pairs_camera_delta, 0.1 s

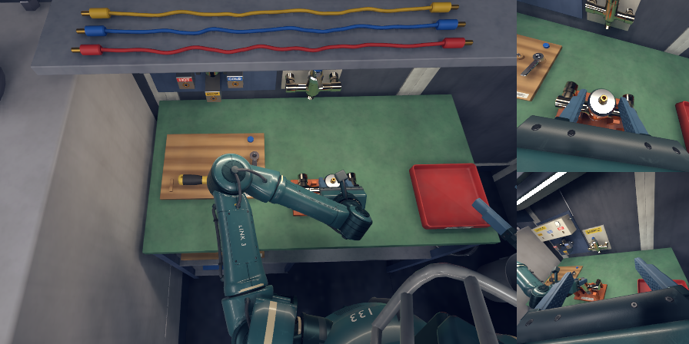R 488 49 646, -39 -68 62, 92 -29 26, 110. L 213 28 919, -2 -42 91, 100 -2 1, 58. Base. Camera 994, 1 -40 -91

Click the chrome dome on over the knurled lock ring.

R: position x=+0 y=+0 z=+0 | L: position x=+0 y=+1 z=+0 rotation rx=+0.0 ry=-0.1 rz=+0.1 grip=+6 | base forward=+0 left=+0 turn_left=+0.0
